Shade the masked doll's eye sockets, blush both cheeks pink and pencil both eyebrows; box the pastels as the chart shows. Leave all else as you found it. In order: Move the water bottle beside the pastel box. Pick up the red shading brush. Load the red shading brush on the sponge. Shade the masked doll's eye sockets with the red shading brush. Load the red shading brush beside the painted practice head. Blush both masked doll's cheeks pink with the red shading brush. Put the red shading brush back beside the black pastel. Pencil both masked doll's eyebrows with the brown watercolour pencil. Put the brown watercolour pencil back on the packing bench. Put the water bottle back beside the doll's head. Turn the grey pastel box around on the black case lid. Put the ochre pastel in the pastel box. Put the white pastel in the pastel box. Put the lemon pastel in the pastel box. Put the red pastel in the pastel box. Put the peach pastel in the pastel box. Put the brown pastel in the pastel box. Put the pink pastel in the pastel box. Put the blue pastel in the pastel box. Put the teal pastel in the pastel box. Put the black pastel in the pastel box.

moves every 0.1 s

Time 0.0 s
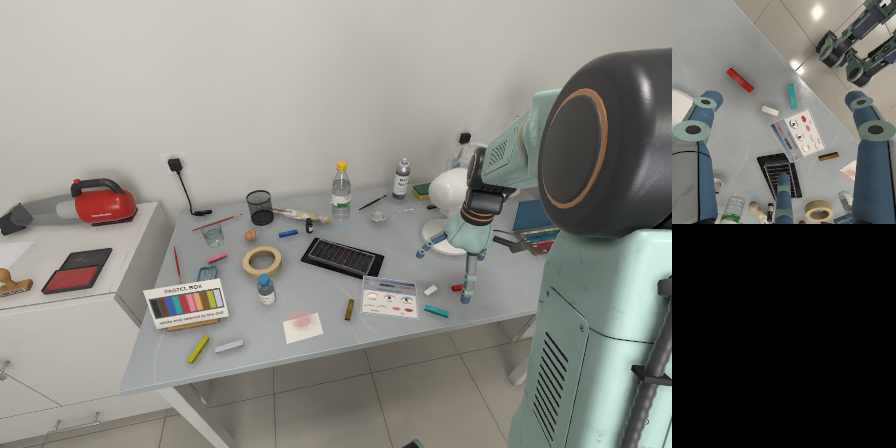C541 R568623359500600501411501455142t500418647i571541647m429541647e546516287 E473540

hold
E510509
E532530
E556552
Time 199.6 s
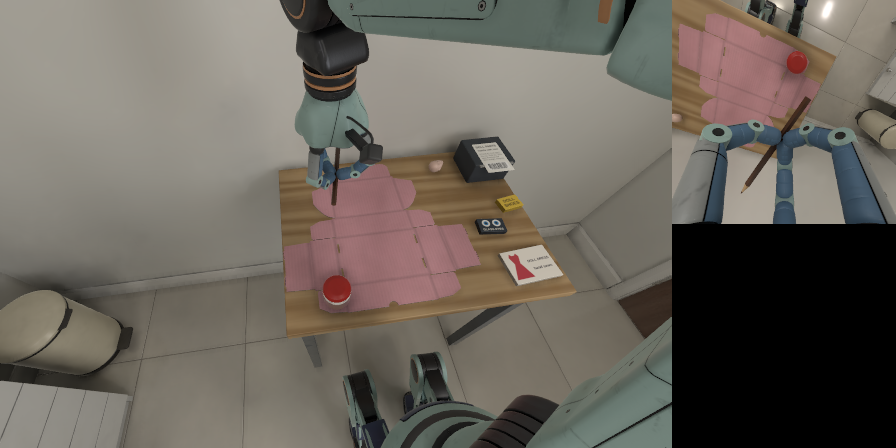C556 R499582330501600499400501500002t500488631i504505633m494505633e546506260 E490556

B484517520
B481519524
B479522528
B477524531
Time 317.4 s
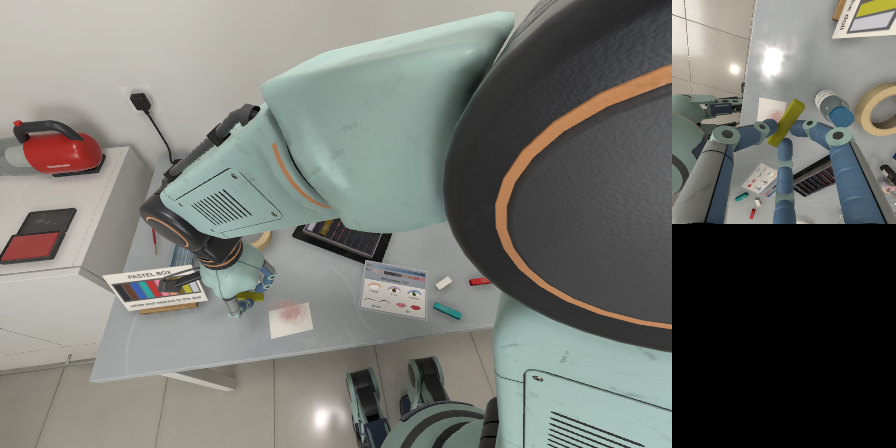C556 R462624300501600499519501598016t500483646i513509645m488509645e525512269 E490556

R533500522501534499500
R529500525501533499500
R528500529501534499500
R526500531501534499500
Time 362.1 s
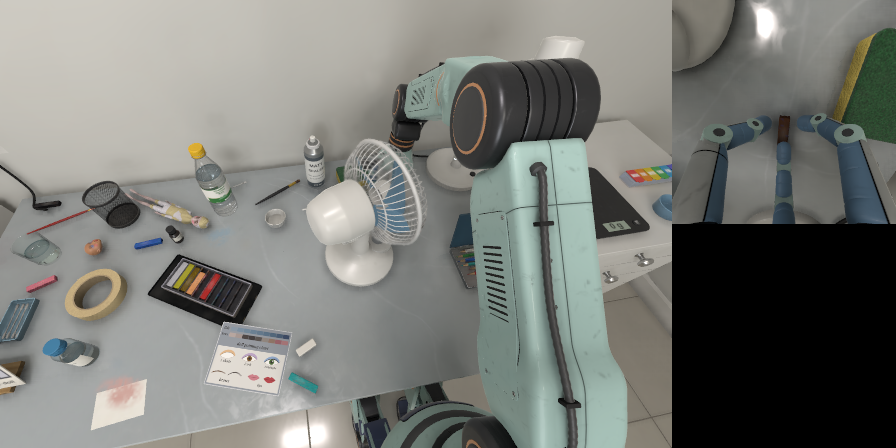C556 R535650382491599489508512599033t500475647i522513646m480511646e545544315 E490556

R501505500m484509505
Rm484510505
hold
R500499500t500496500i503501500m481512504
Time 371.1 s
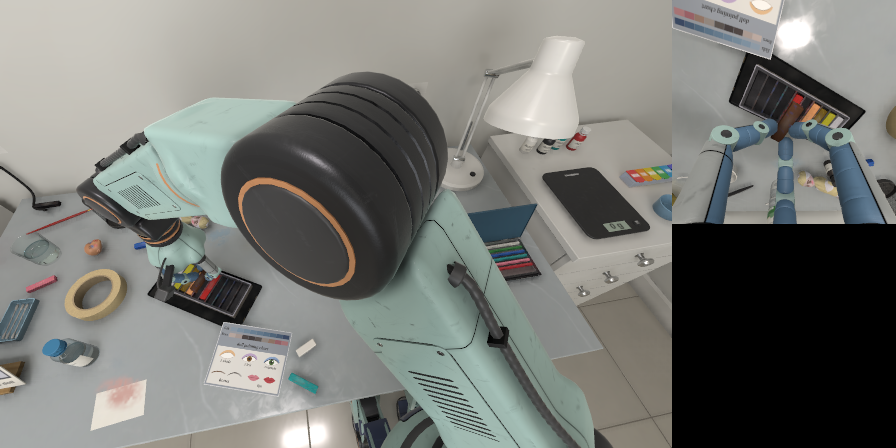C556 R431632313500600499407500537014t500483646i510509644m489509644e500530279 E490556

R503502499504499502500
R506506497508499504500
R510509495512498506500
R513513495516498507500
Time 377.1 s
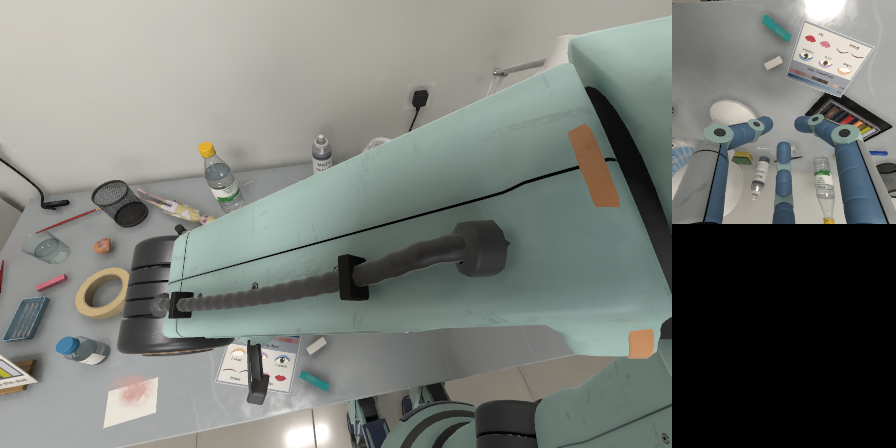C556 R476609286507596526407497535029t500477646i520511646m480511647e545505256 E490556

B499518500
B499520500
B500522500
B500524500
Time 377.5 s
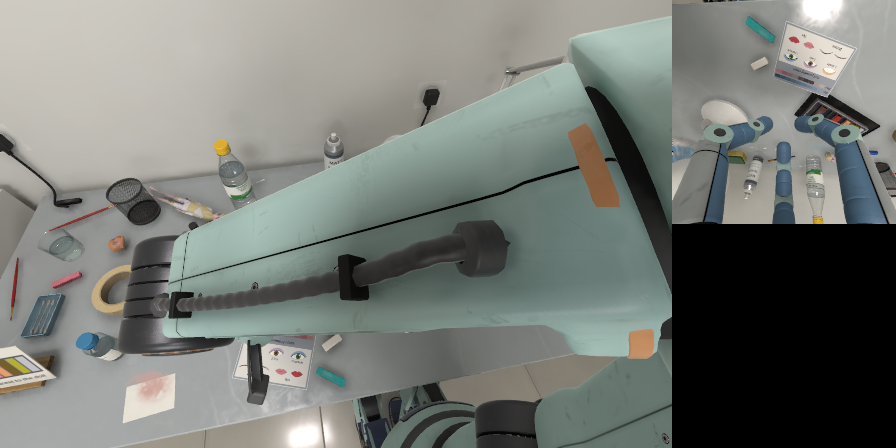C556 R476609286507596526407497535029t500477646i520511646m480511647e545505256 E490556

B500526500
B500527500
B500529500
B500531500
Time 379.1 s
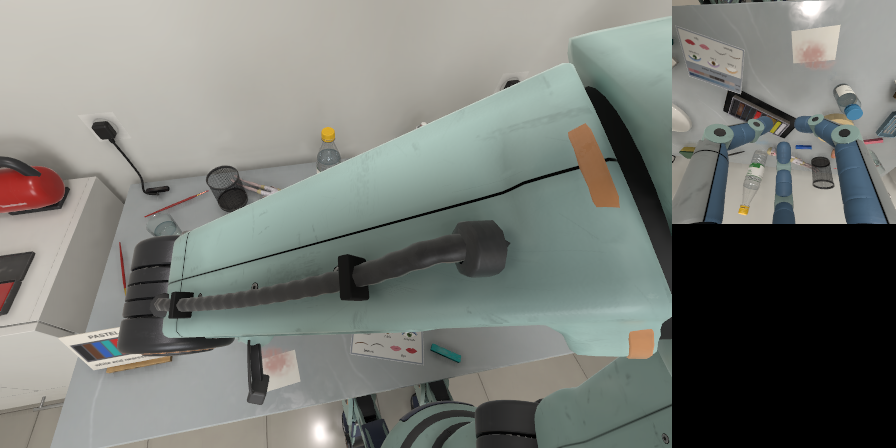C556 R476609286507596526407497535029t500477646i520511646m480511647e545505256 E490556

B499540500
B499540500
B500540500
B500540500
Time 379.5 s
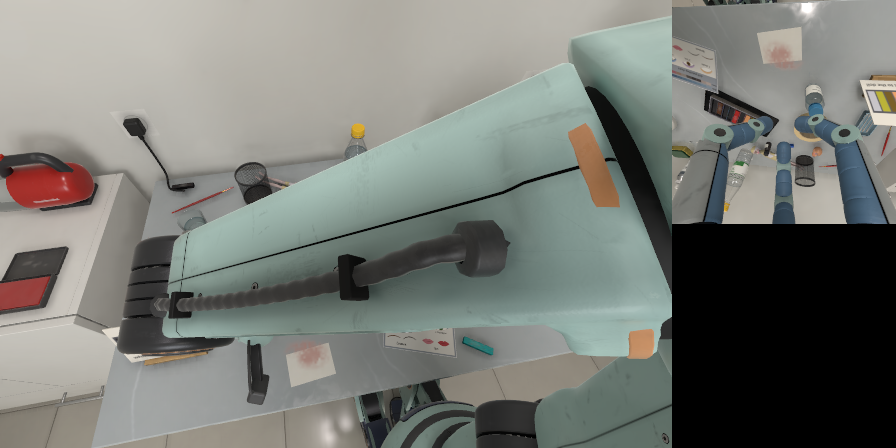C556 R476609286507596526407497535029t500477646i520511646m480511647e545505256 E490556

B500540500
B499539500
B499538500
B500538500
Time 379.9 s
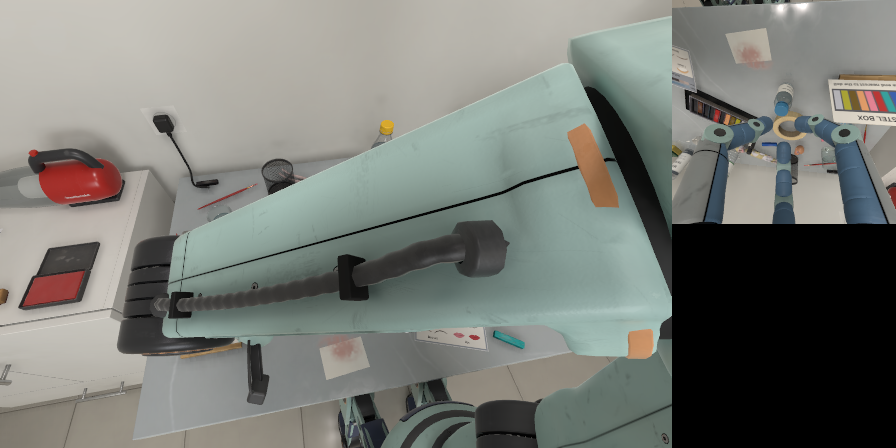C556 R476609286507596526407497535029t500477646i520511646m480511647e545505256 E490556

B500537500
B500536500
B499535500
B499533500
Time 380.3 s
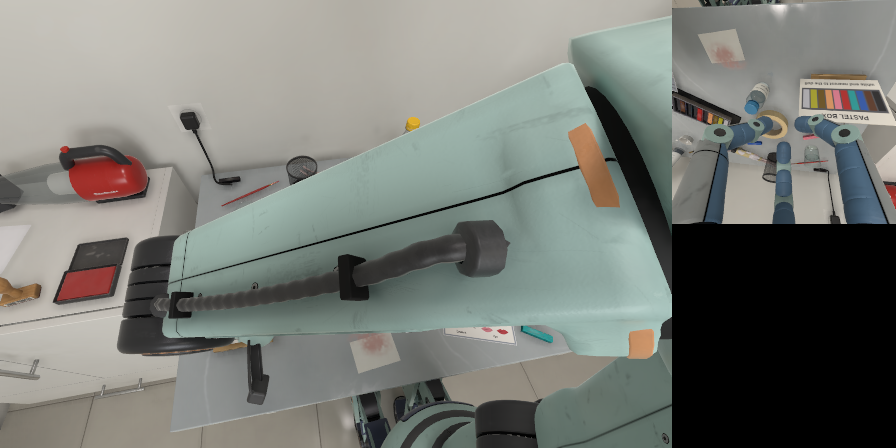C556 R477609286507596526407498535029t500477646i520511646m480511647e545505256 E490556

B500532500
B500531500
B500529500
B499528500
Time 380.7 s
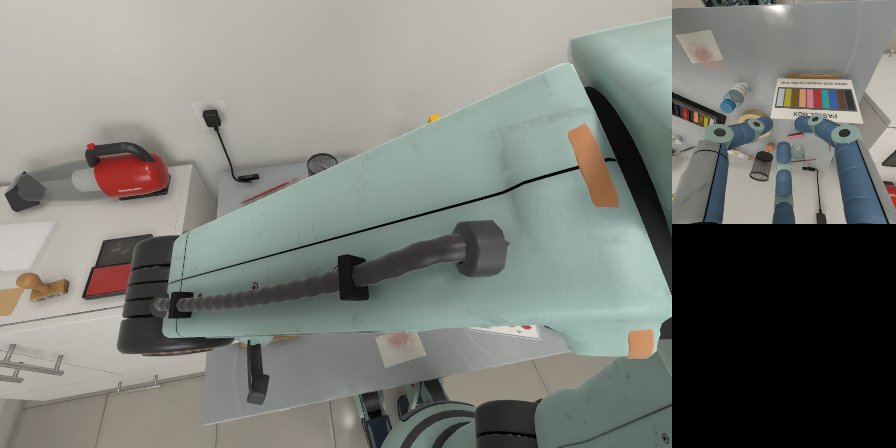C556 R476609286507596526407497535029t500477646i520511646m480511647e545505256 E490556

B499526500
B500524500
B500523500
B500520500
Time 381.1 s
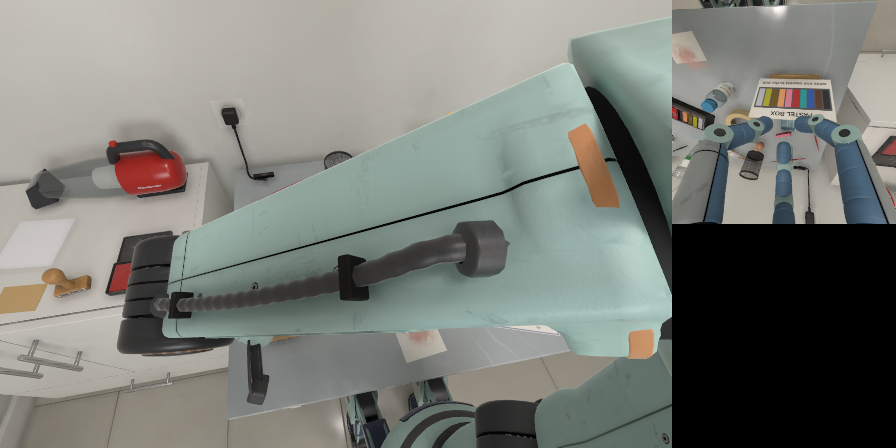C556 R477609286507596526407498535029t500477646i520511646m480511647e545505256 E490556

B500519501
B500517501
B500514500
B500512499
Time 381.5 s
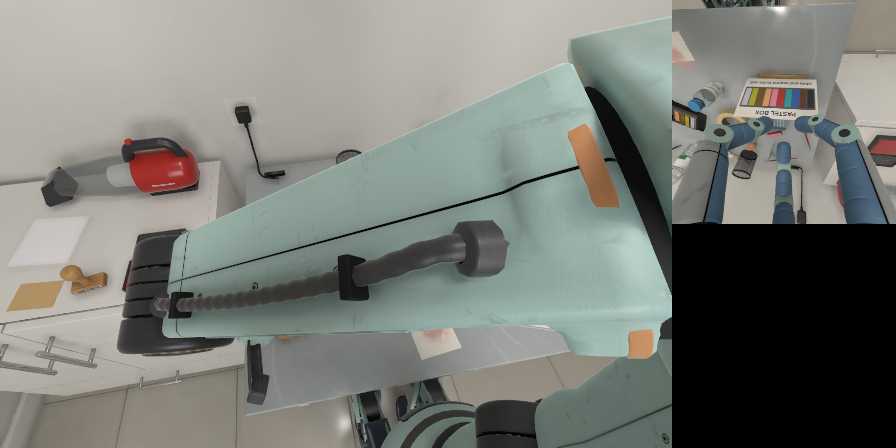C556 R477609286508596526407498535029t500477646i520511646m480511647e545505256 E490556

B500510500
B500508500
B500506500
hold
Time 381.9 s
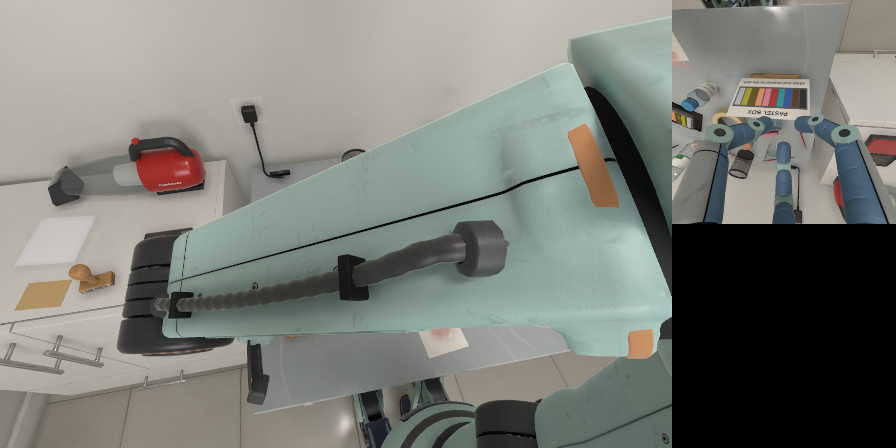C556 R477609286507596526407498535029t500477646i520511646m480511647e545505256 E490556

B500501500
hold
hold
hold
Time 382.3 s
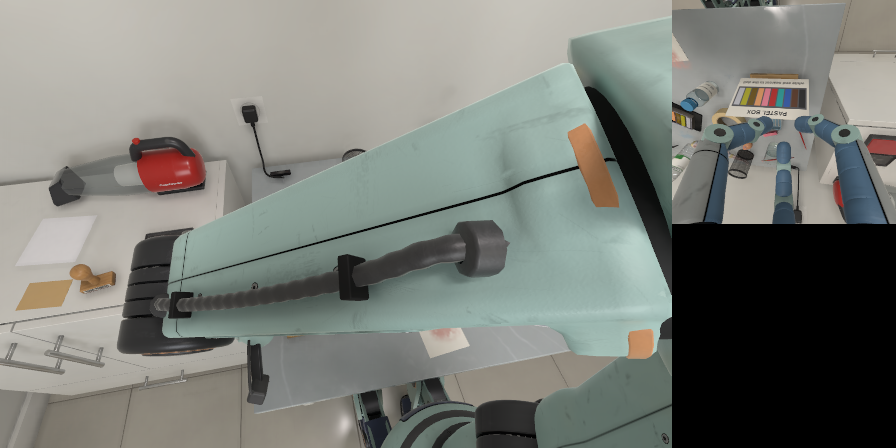C556 R477609286507596526407497535029t500477646i520511646m480511647e545505256 E490556

R500503510499502501500t500495500i505503500m495503500
R499507522498505502500
R496511534498507502500t500496500
R492513543498508503500
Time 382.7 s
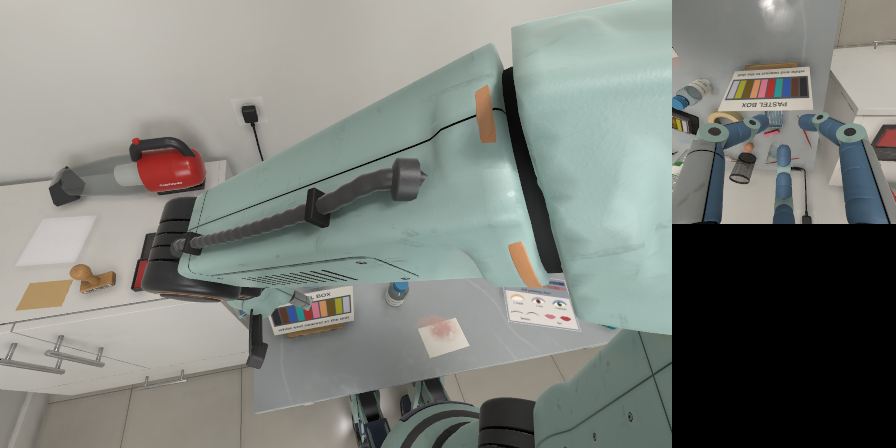C556 R475613297507597523410496543040t500472646i524514646m476514647e542505258 E490556

R490514551497509503500m499501500
R489514554497509503500
R489515555497510503500
R491515554497510504500
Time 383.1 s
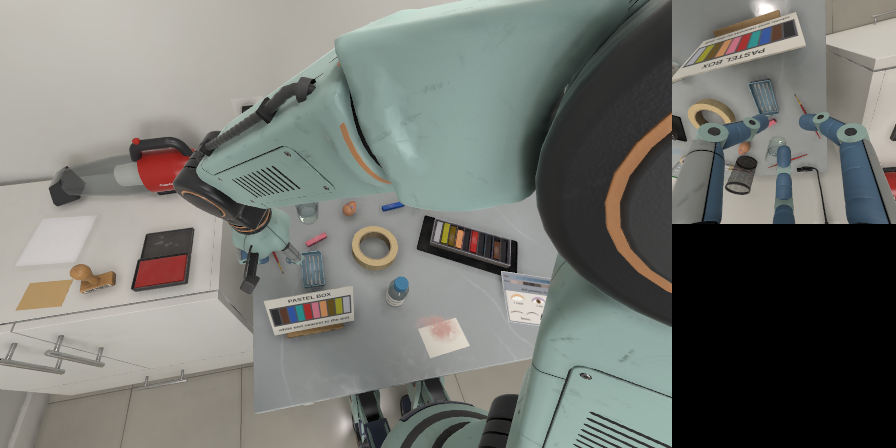C556 R471619320505599516417495556041t500472646i525514646m475514647e530510268 E490556

R498517553497511504500
R507520551496513504500
R521523546495517504500
R532523538494519504500
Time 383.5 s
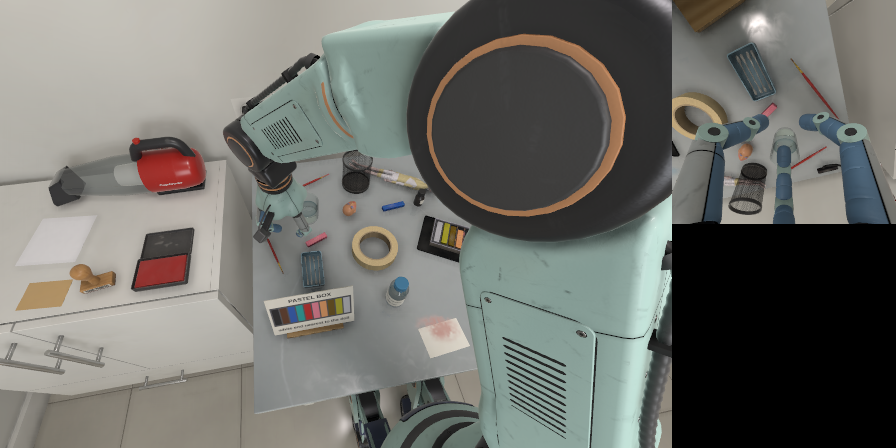C556 R477628340503600508432496573041t500472646i525514646m475514647e525518281 E490556

R535522530494518503500
R531520525495515502500
R520517519497510501500
R510513513498506501500
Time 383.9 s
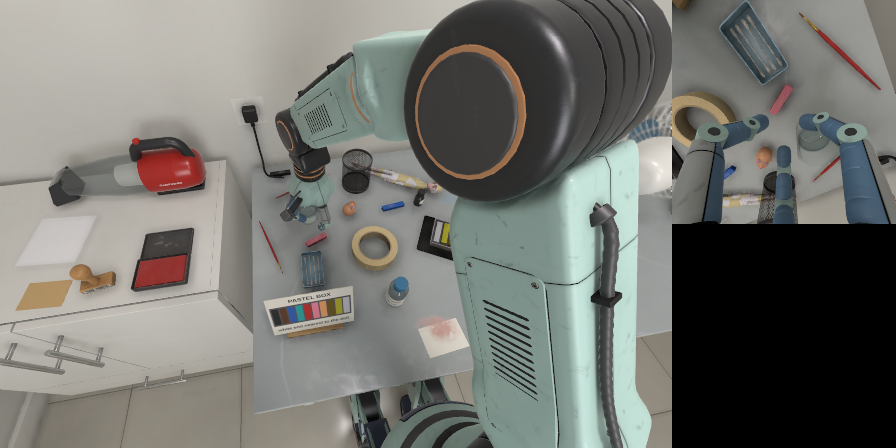C556 R488636350500600500447500585041t500472646i525514646m475514647e526523290 E490556

R503507506
R501503502
hold
hold
hold
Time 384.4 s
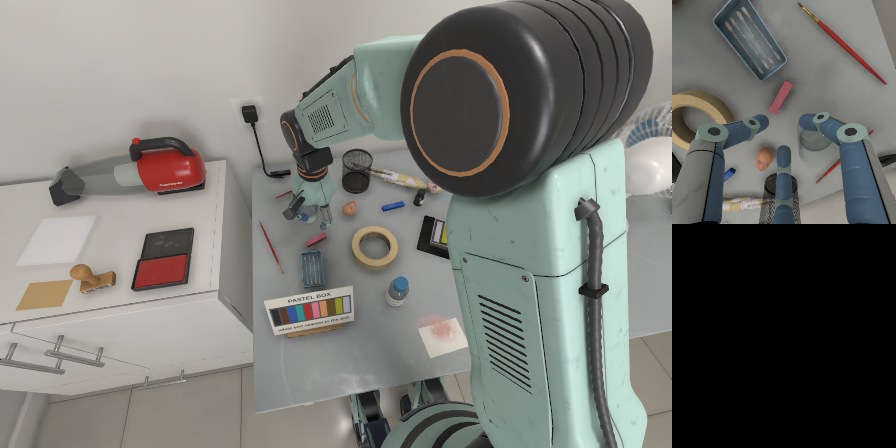C556 R488637351500600500448500585041t500472646i525514646m475514647e526525292 E490556

R500510497499500499500
R499521494
R499528494498500499500
R500529494498500499500
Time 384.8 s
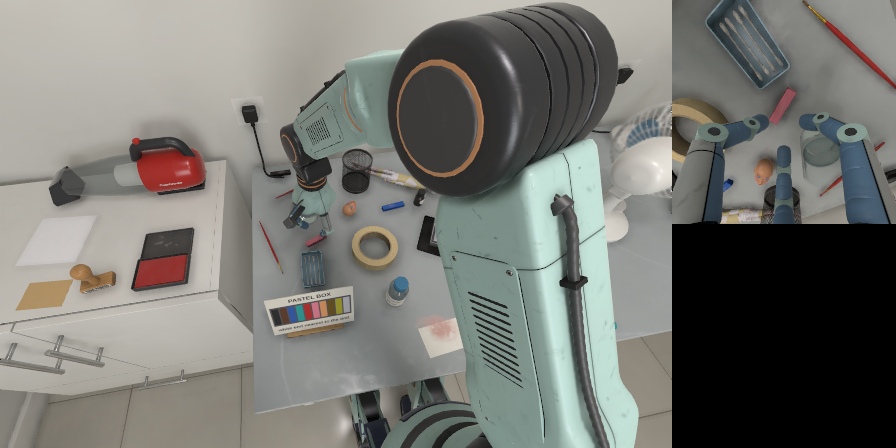C556 R488645350501600498448502585041t500472646i525514646m475514647e524527294 E490556

R500525496
R500518498
R500510499
R500503500
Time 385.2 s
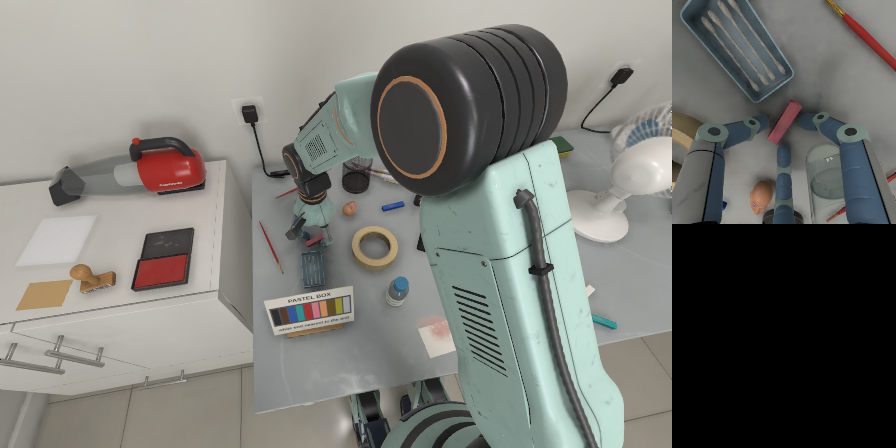C556 R488653348502600497448503585041t500472646i525514646m475514646e522531297 E490556

hold
hold
Rt500511500i490495500m510494500
hold
Rt500503500i498499500m502499500
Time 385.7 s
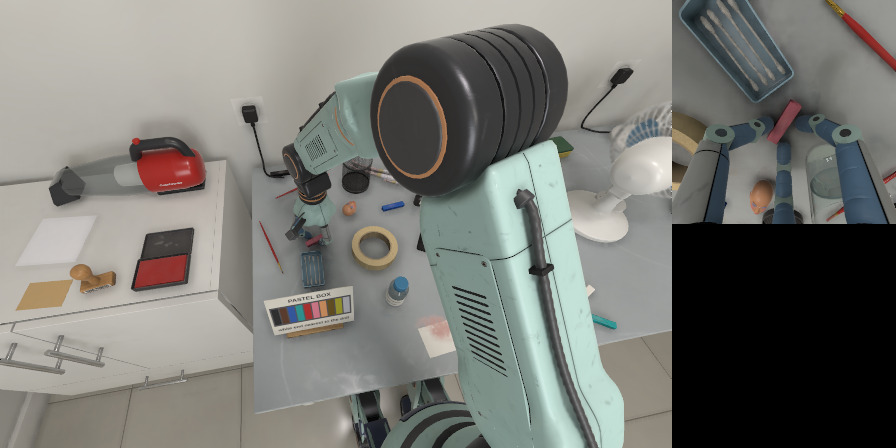C556 R488653348502600498448503585026t500480647i518511647m481511647e522531297 E490556

Rt500504499i494497498m506497498
Rt500507497i491495496m509495496
hold
Ri495496498m505496498
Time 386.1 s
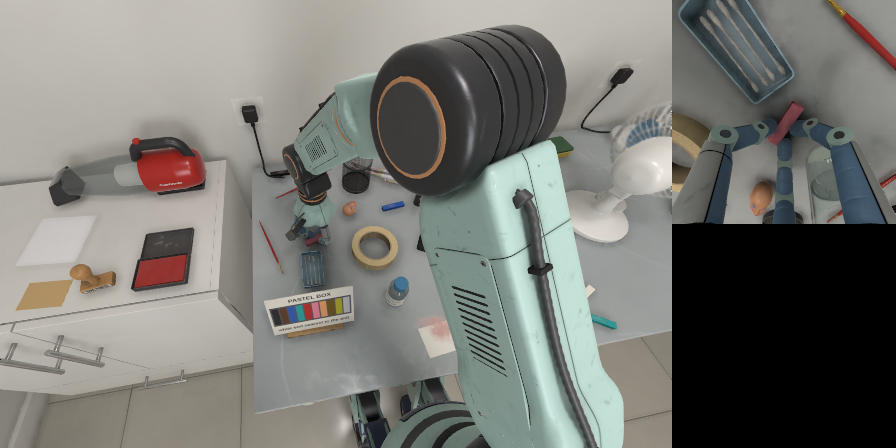C556 R488653348502600497448503585015t500482646i512509644m488508644e522531297 E490556

Rt500506498i499496499m502497499
Rm501497500
Rm501496499
hold
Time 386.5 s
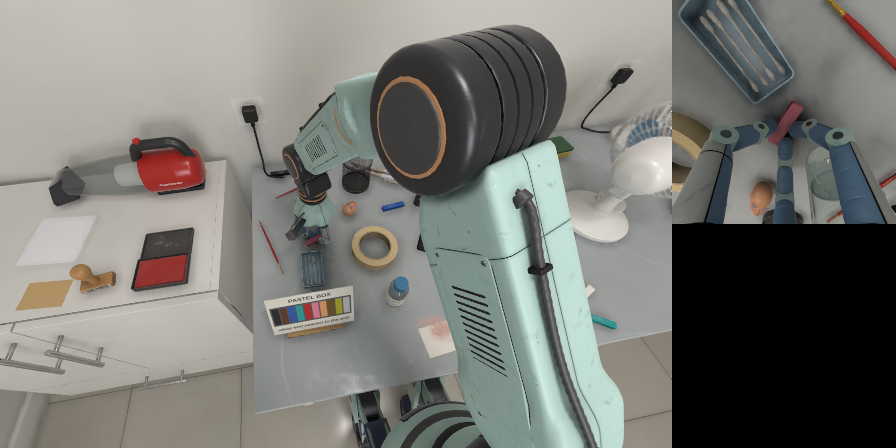C556 R488653348502600497448503585014t500482646i511508644m489508645e522531297 E490556

hold
R502490500
R505479500500503500500t500507497i500495499m500495499
R518473499500513500500
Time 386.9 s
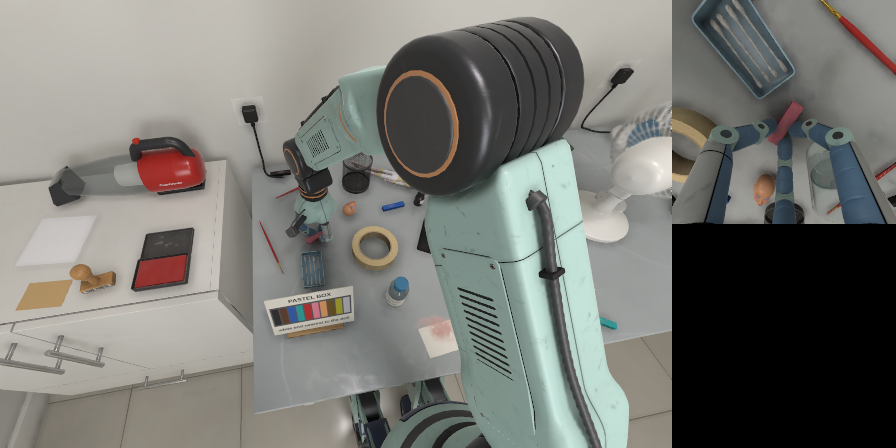C556 R489649348502600497450503586014t500482646i512508644m489508645e524529296 E490556

R531473499501524499500
R540473498501530499500
R544475498501532499500
R544482498500533499500
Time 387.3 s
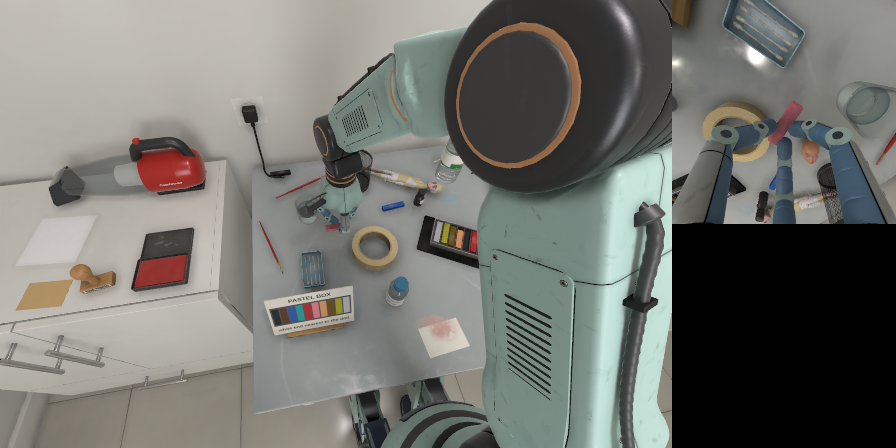C556 R505637348501600498489502599014t500482646i512508644m488508645e533520288 E490556

R542489499500532499500
R543494499501533499500i501496500m499495499
R545498498501533499500
R545500498500533499500
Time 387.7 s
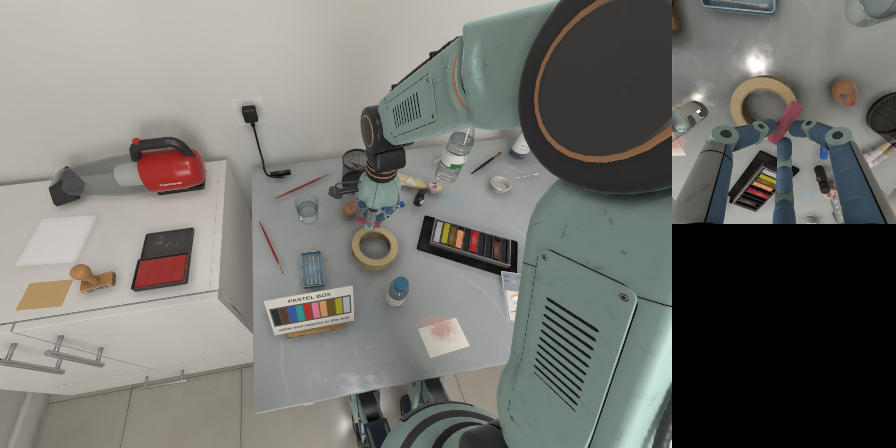C556 R524634347500600499537501593015t500482646i512508645m488507645e541516284 E490556

R544500498500533499500
R543500499501532499500
R543499499501533499500
R544500498500533499500
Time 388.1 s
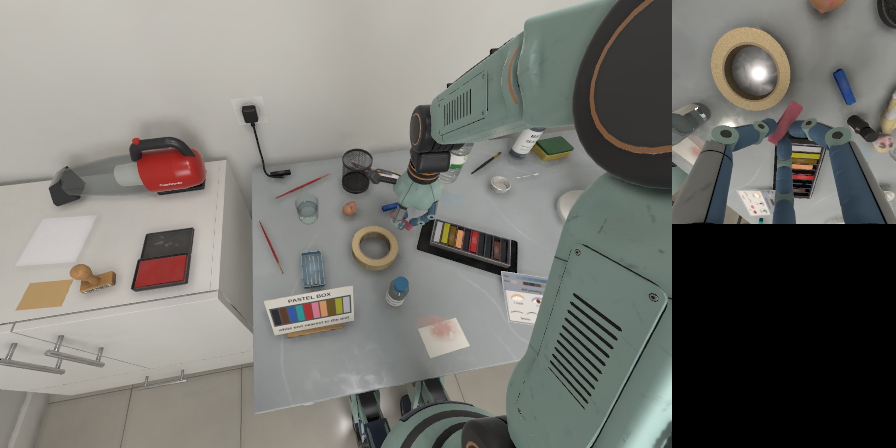C556 R543634346500600499577500564015t500482646i512508645m488507644e547514282 E490556

R543500498500532499500
R543499498500532499500
R544499498500533499500
R544498498501532499500
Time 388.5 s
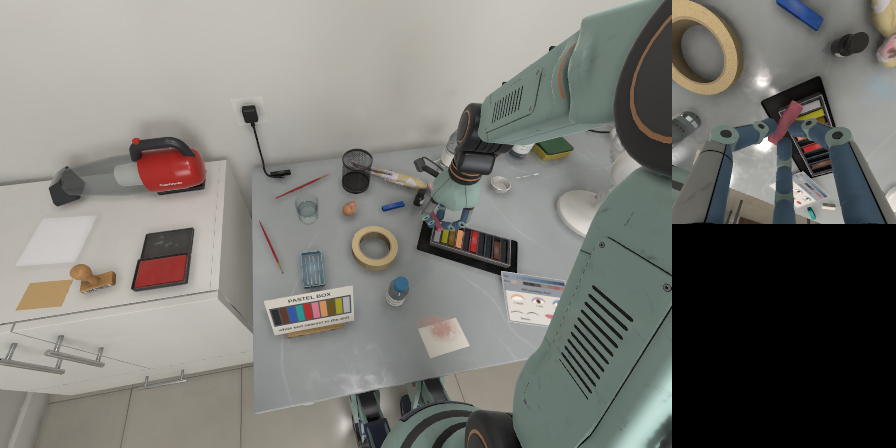C556 R562634345500600499598500519015t500482646i512508645m488507644e552514282 E490556

R543497499501532499500
R540497499500530499500
R534497499500525499500
R526497499500519499500i501495499m498496500
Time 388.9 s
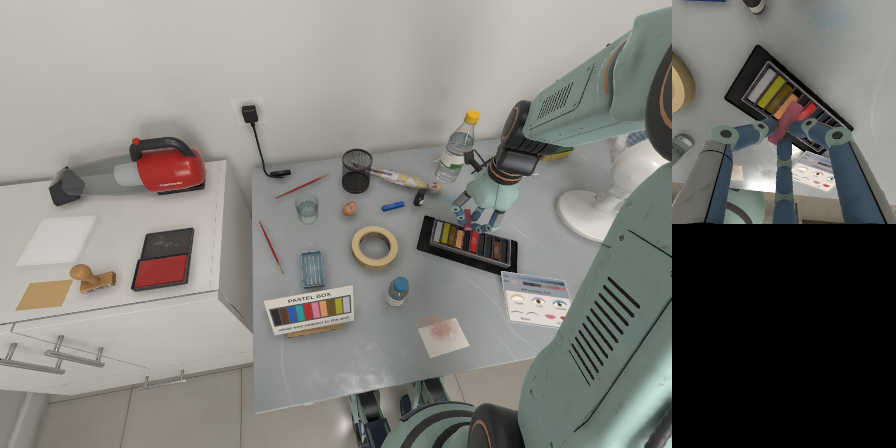C556 R579633345500600500597500476015t500482646i512508645m488507644e557514282 E490556

R517498499500513499500
R508499500
hold
R500500500500500500500
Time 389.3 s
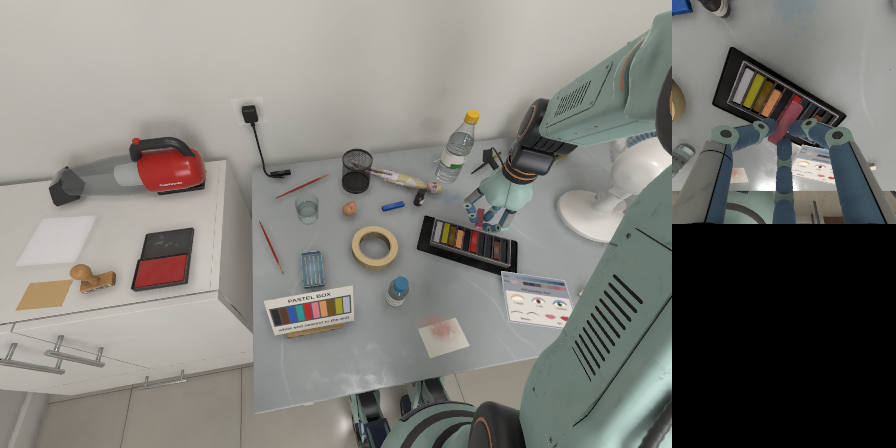C556 R584632344500600500593500464015t500482646i512508645m488508645e558514282 E490556

hold
hold
R502504507500494500500
R504509515500487500500
R507514523500479500500
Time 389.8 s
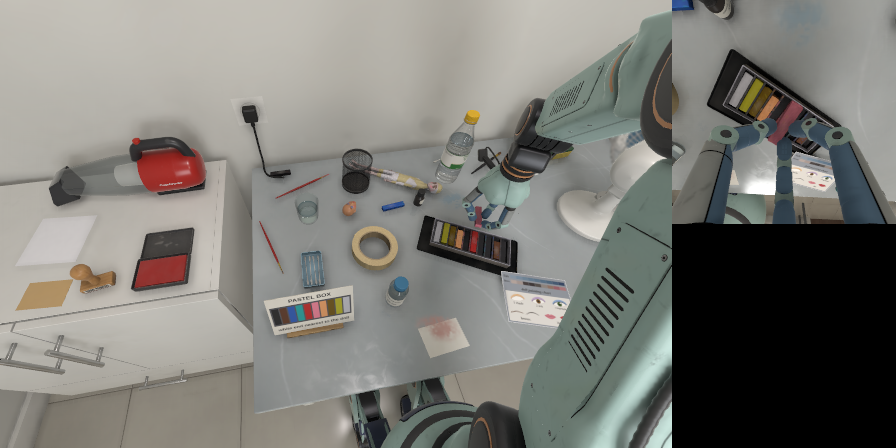C556 R585634349500600500597500477015t500482646i512508645m488508645e559516285 E490556

R509517530500473500500
R510520534501470500500
R511521535501469500500
R510519531501472500500
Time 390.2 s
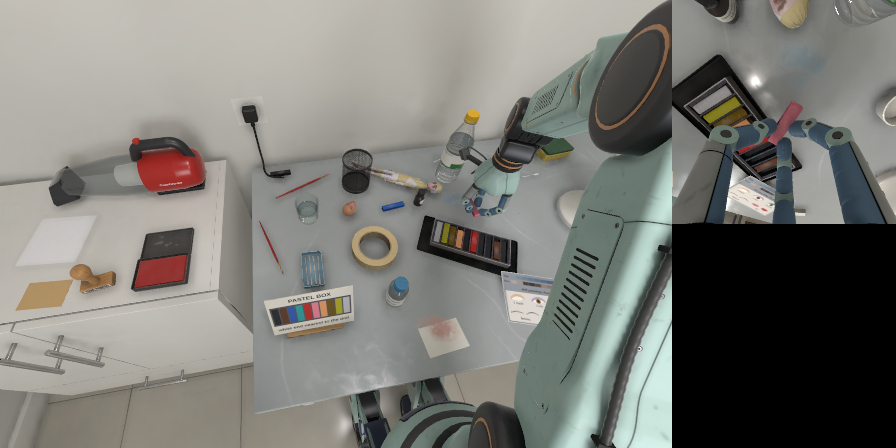C556 R590643363500600500598500521015t500482646i512508645m488508645e564526298 E490556

R508517525500477500500
R505514517500484500500
R502513510501491500500
R501513505
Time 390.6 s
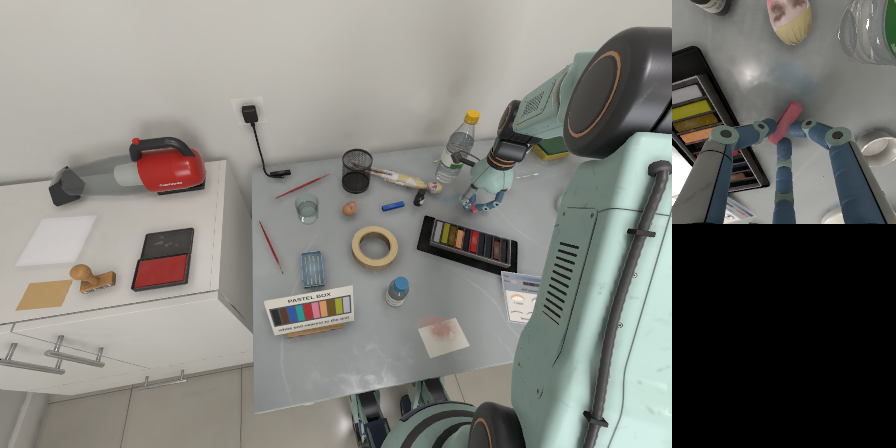C556 R592649370500600500591500541015t500482646i512508645m488508645e567534305 E490556

R500512501
R500507500
hold
hold
hold
